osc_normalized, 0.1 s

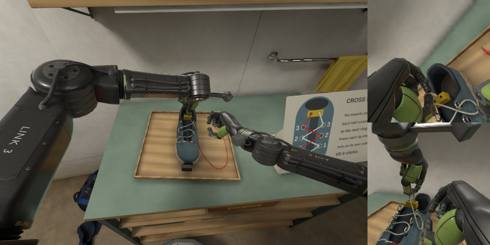R 506 -81 149, 34 67 -66, 89 0 46, 3, tips 17 34 106, 18 60 108, 6 44 74, -10 40 66, -22 39 59. L 590 -10 153, 7 19 -98, -100 0 -7, 0, tips 17 -38 106, 19 -54 109, 6 -45 62, -10 -42 56, -22 -42 51. Base. Camera 104 0 573, 71 2 -71, 2 -100 0

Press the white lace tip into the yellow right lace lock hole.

[0.000, 0.000, 0.000, 0.000, 0.000, 0.000, 0.94, 0.000, 0.000, 0.000, 0.000, 0.000, 0.000, 0.000, 0.000, 0.000, 0.000, 0.000, 0.000, 0.000, 0.000, 0.000, 0.001, 0.000, -0.006, 0.000, 0.000, 0.000, 1.00, 0.000, 0.000, 0.000, 0.000, 0.000, 0.000, 0.000, 0.000, 0.000, 0.000, 0.000, 0.000, 0.000, 0.000, 0.000, 0.000, 0.000, 0.000]
